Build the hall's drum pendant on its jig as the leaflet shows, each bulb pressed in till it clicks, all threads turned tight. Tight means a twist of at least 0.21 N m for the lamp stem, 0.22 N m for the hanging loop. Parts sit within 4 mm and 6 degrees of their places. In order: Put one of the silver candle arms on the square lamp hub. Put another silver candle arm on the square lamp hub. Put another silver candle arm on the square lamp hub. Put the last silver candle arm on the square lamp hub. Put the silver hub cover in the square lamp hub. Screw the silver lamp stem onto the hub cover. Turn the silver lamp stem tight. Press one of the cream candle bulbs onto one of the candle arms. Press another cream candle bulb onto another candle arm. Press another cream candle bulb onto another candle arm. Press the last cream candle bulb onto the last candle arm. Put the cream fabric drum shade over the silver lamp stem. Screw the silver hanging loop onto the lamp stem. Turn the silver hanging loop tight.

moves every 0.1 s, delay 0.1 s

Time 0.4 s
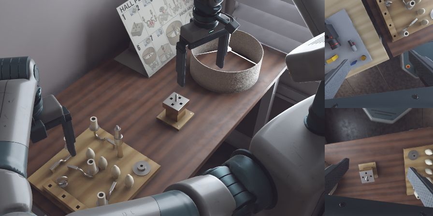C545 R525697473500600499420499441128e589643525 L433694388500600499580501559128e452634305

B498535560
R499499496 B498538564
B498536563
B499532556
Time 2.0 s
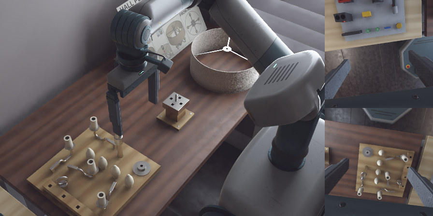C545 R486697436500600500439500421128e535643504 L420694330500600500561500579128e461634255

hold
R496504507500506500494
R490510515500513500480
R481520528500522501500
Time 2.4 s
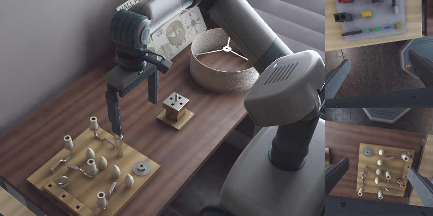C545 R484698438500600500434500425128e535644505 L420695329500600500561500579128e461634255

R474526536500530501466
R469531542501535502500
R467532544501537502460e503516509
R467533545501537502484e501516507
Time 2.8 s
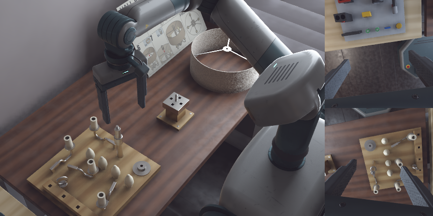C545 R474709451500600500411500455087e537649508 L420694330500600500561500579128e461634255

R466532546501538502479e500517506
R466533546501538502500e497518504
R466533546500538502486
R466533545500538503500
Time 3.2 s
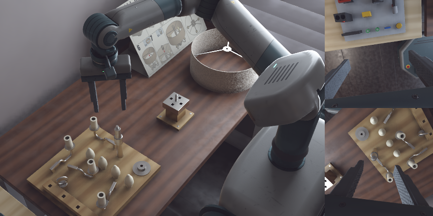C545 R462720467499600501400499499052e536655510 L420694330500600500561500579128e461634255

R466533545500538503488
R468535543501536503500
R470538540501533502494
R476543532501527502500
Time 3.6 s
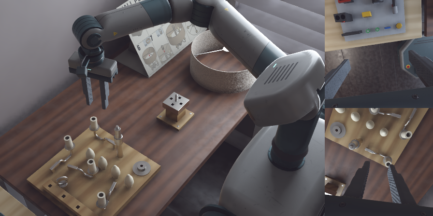C545 R451733482498600502409497542034e533663510 L420694330500600500561500579128e461634255

R482546524501520502500
R490542514500512502500
R495533506500506502500
R499519502
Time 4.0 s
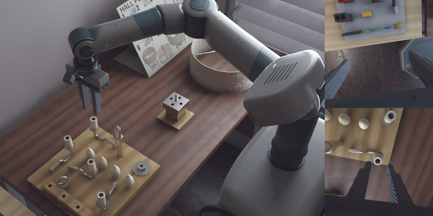C545 R446747489497600502418496558034e530672510 L420695330500600500561500579128e461634255

R501509500
hold
hold
hold
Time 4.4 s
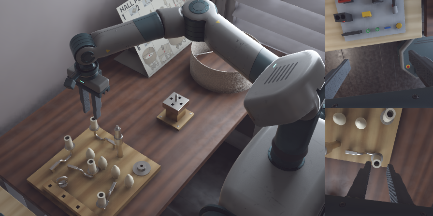C545 R446750489496600502419496558034e530673510 L420695330500600500561500579128e461634255

hold
hold
R502498500
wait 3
R502507499500501500500
R503516497500502500500
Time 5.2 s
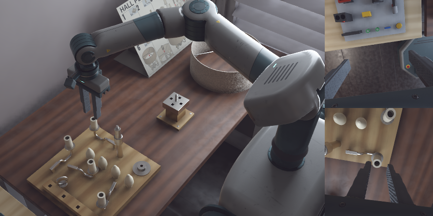C545 R446750489496600502419496558034e530673510 L420695330500600500561500579128e461634255

R503525497
R502529498
R501526499500501500500e495513497
R501521500
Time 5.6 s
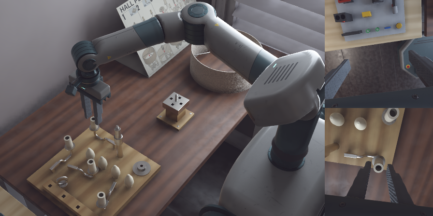C545 R446758488497600502420496560034e530678510 L420695330500600500561500579128e461634255

R501512500
hold
hold
R502499500500500500466
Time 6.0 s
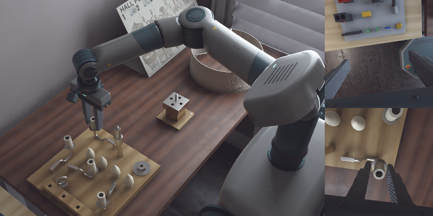C545 R446763488497600502420496560034e529679509 L420695330500600500561500579128e462634255

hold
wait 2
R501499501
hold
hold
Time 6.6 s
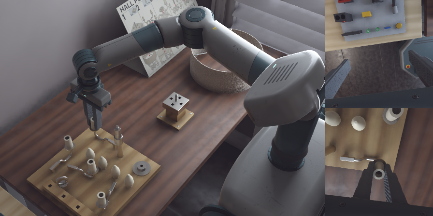C545 R446763488497600502420496560021e529679509 L420695330500600500561500579128e462634255

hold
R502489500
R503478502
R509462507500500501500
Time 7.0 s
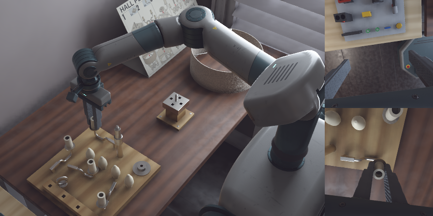C545 R446760488497600503420496560022e530678510 L420695330500600500561500579128e462634255

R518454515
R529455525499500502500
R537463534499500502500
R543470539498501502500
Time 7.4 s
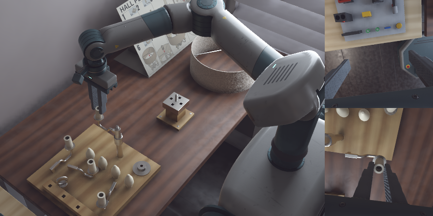C545 R454745495495600502420494560021e540670516 L420695329500600500561500579128e462634255

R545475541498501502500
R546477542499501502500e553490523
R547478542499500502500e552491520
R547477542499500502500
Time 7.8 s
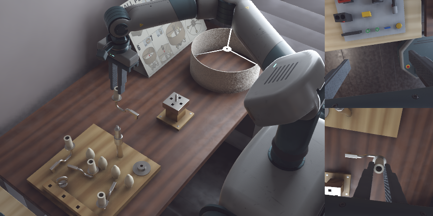C545 R470737509491600501421493561021e560667525 L420694330500600500561500579128e461634255

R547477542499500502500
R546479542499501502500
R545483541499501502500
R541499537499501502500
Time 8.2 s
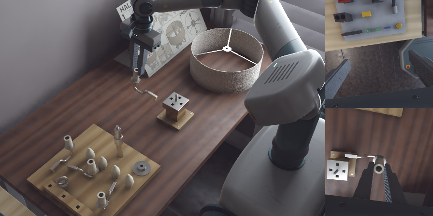C545 R486730524489599500422491561021e579666529 L420694330500600500561500579128e461634255

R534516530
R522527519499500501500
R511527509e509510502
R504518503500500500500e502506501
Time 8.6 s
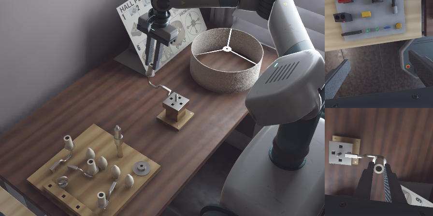C545 R495737532487599498422491562021e589671531 L420694330500600500561500579128e461634255

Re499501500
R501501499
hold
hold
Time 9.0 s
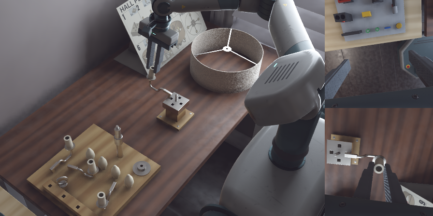C545 R495739532487599499422491562021e589671531 L420694330500600500561500579128e461634255

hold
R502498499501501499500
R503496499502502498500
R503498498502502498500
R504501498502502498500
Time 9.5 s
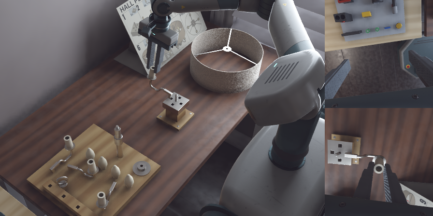C545 R495739532489599500423491563021e588670531 L420694330500600500561500579128e461634255

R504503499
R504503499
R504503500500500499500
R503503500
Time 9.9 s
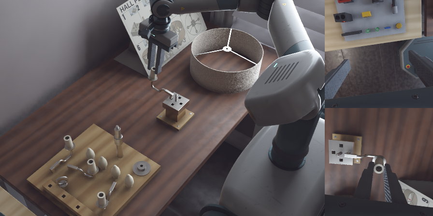C545 R496740531491600501423492564021e588670531 L420694330500600500561500579128e461634255

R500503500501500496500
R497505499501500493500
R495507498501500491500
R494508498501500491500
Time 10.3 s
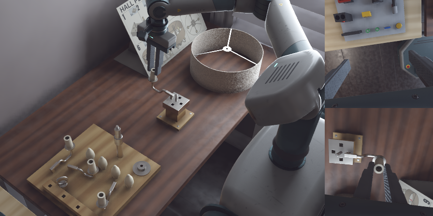C545 R495742531497600502423496564021e582670530 L420694330500600500561500579128e461634255

R495509498501500493500
R497510499501500495500
R499507499
hold
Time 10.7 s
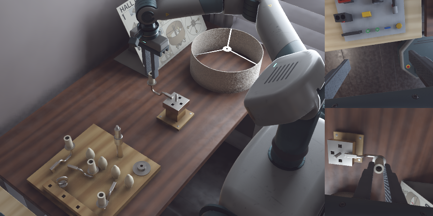C545 R494745531505600503423502564021e576671529 L420694330500600500561500579128e461634255

R501500500
hold
hold
R501500500500500501517
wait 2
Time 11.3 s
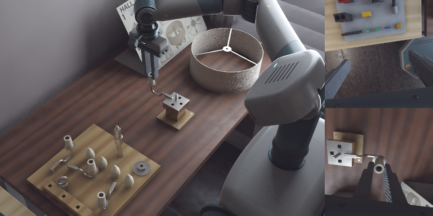C545 R494746531505600503423502564038e576671529 L420694330500600500561500579128e461634255

hold
R501493500
R501483499
R497470493
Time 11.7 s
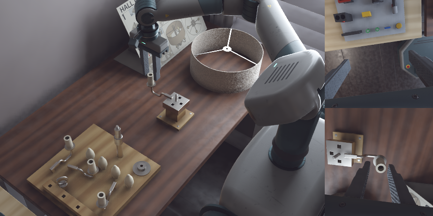C545 R494745531504600503423501564038e576670529 L420694330500600500561500579128e461634255

R492460481500498500500
R484462466499496500500
R478475452499495499500
R473490443499494499500e462490488
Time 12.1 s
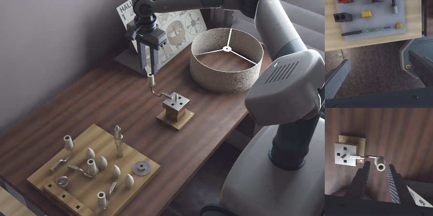C545 R490733524504600503421501562038e571664527 L420694330500600500561500579128e461634255

R471498440499493499500e461493487
R471501439499493500497e458495485
R471502438498493500500e457497483
R471503438498494501500
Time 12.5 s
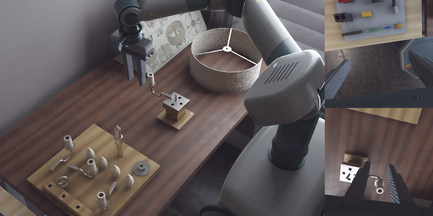C545 R479732503505600502417503555035e557662523 L420695330500600500561500579128e461634255

R471502438498493501500
R471502439498493501500
R471502439498493500500
R471503439498493500500
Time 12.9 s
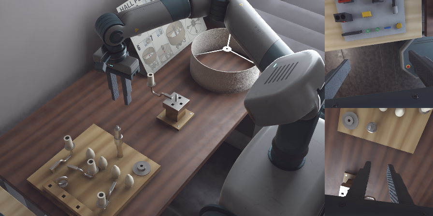C545 R468733482504600501412503548035e541662515 L420695329500600500561500579128e461634255

R471503438498494500500
R471503439498494501500e454502465
R471504439498494501500e456501463
R474512445499494501500
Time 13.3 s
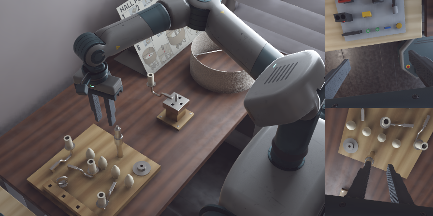C545 R457734461505600499409505541035e525662504 L420695330500600500561500579128e461634255

R479526453499494501500
R486535468
R493535482
R497525493
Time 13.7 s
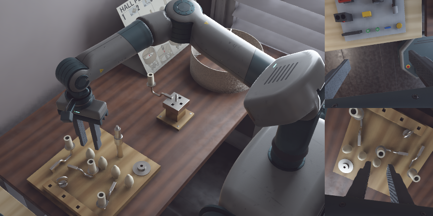C545 R450743446505600499407505536035e516668496 L420695329500600500561500579128e461633255

R500514498
hold
hold
hold
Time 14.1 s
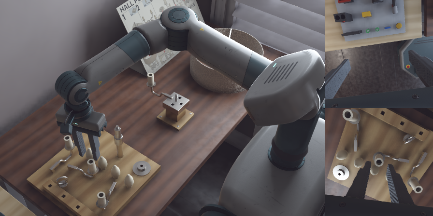C545 R449749445504600499407504535035e515671495 L420694329500600500561500579128e461634255

hold
R502507498500502500500
R503517496500503500500
R503527495500503500500
R502531497
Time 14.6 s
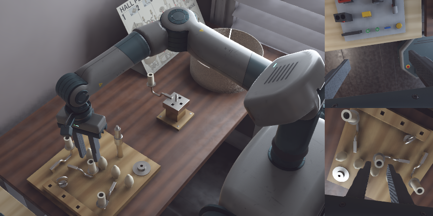C545 R449752444504600498407504538035e514673495 L420694329500600500561500579128e461634255

R501529499
R501523500
R501513500
hold
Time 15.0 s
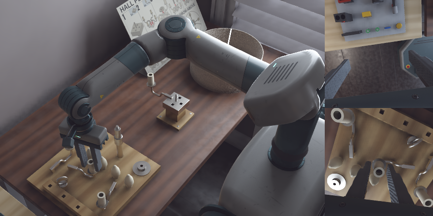C545 R449762443504600498408505539035e514679495 L420695330500600500561500579128e461634255

hold
R502499500500500500465
hold
hold
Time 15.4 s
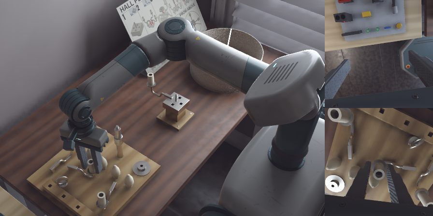C545 R449763443504600498408504539023e514679495 L420694329500600500561500579128e461634255

hold
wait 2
R501489500
R501476500
R501458500
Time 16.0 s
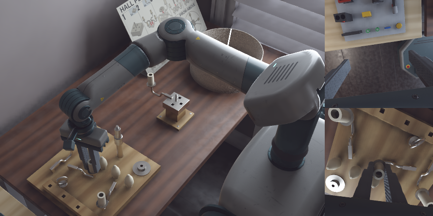C545 R449761443504600498408505539021e514677495 L420695330500600500561500579128e461634255

R501445501
R501436501
R503433502e506461498
R511435506500501500500e511461502
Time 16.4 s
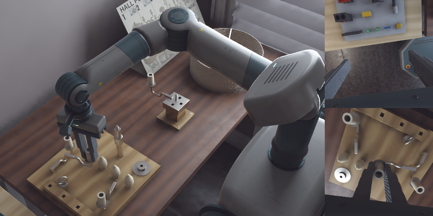C545 R449743443504600498408504539021e516666495 L420694329500600500561500579128e461634255

R521441512500502499500e518464509
R535456521500503499500
R547471529500504498500
R554484535501504498500
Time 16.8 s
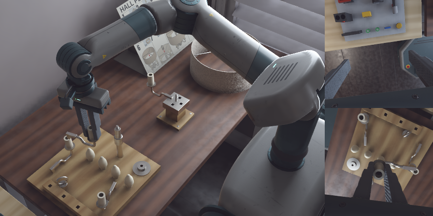C545 R457724448504600499409504541021e525655501 L420694329500600500561500579128e461633255

R558491537501505497500
R558494537501505497500
R559495536501505497500e551497532
R559495537501505497500e553497529
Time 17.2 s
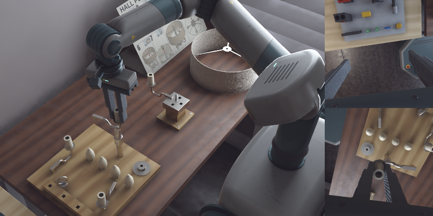C545 R476721460506600499411506546021e543653514 L420694330500600500561500579128e461634255

R559495537501505497500e555498527
R559495537501505497500e557500525
R558495537501505497500
R558494537501504498500
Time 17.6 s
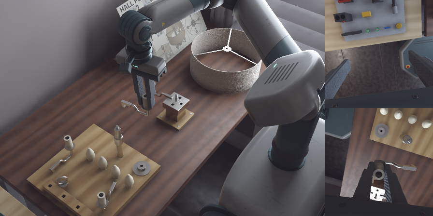C545 R496719473509600500414507551021e563653523 L420694330500600500561500579128e461634255

R559494537502504498500
R559494537502505498500
R559496537502505497500e563507511
R557501536501505497500e562510508
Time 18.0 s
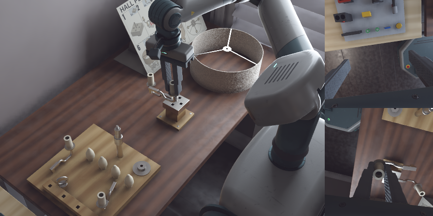C545 R516717485510599501417508556021e585655528 L420694330500600500561500579128e461634255

R553509534501504497500
R541524527501503498500
R528539518501502498500
R515549509
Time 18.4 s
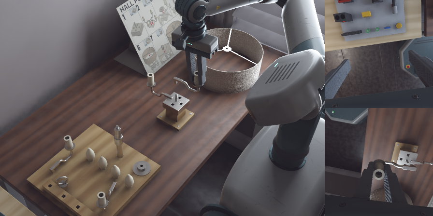C545 R533722496513599501420509560021e603662529 L420694330500600500561500579128e461634255

R507551503e505524504
R503545501e502518503
R501534500
R501520499
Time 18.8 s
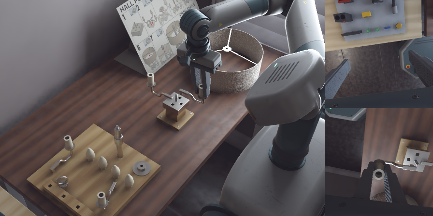C545 R535739497514599502421510560021e604669530 L420695330500600500561500579128e461634255

R501509499
hold
hold
hold
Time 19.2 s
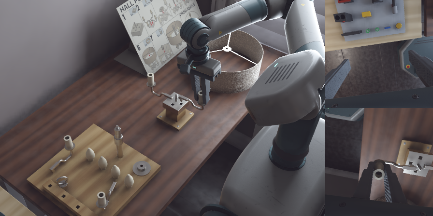C545 R535743497514599502421510560021e604670531 L420694330500600500561500579128e461634255

R501504499
R501509499
R500511499
R499508499
R498504499500500501500
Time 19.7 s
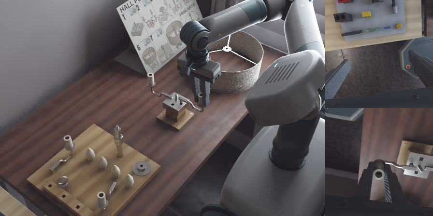C545 R535746497514599502421510560021e603672531 L420694330500600500561500579128e461634255

R498502499500500502500
R500503500500500504500
R503505500499500507500
R505507501498500509500
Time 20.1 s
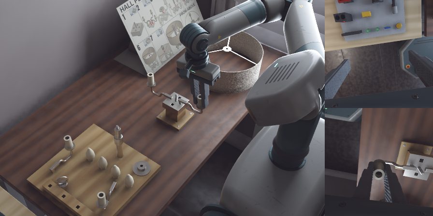C545 R535747497512599502421508561021e605673531 L420694330500600500561500579128e461634255

R505508501498500510500
R505510501499500508500
R504510500
R502507500
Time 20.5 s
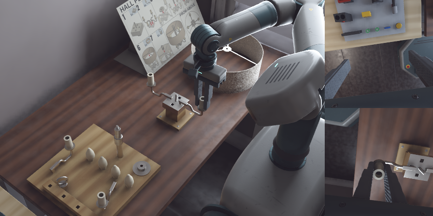C545 R536750497501600500420501560021e614676530 L420694330500600500561500579128e461634255

hold
hold
hold
R501500499500500501517
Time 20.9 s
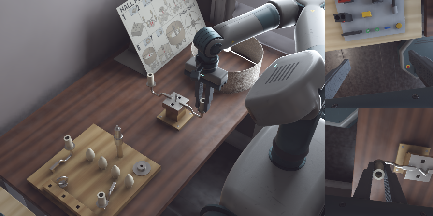C545 R536752497501600500420500560021e614677530 L420694330500600500561500579128e461634255

hold
hold
hold
R501498500
R501489500
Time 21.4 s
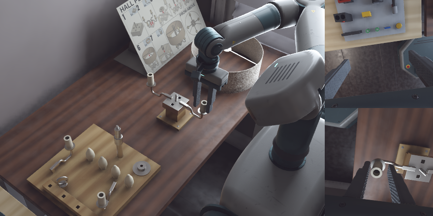C545 R536752497500600500420500560038e615677530 L420694330500600500561500579128e461634255

R501477499
R497461496500502500500
R492452490500504500500e486477500
R480456477500509500500e468473502
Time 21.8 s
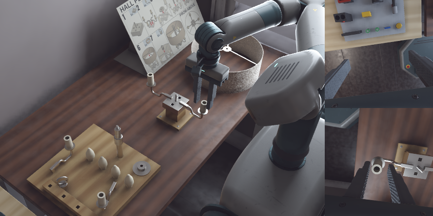C545 R536743497499600500421500561038e614672529 L420694330500600500561500579128e461634255

R469468465499514499500e448473502
R461483456499519499500e434477501
R457493452499521500500e428480497
R456499450499521500500
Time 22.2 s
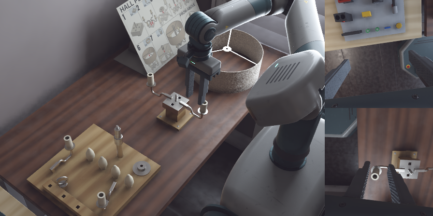C545 R525733485500600499433501574038e594664530 L420694330500600500561500579128e461634255

R457501450499521501497
R456501450499521501497
R457501450499521501500e429489480
R456501450499521501500e431488476
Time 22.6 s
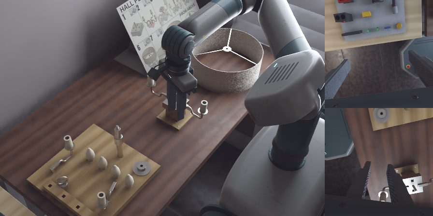C545 R509733468500600499454501589035e568659526 L420694330500600500561500579128e461634255

R456500450499521500500e434488473
R456500450498521501500
R457500450498521501500
R457501450498520501500
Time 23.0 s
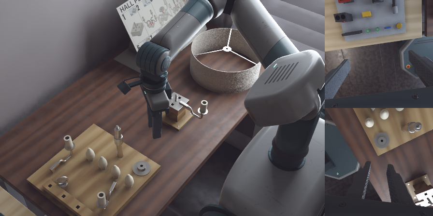C545 R493733451500600498478502597035e545656516 L420695329500600500561500579128e461634255

R457501450499520500500
R456501451499521500500e447495458
R456501451499521501500
R456502451499521501500
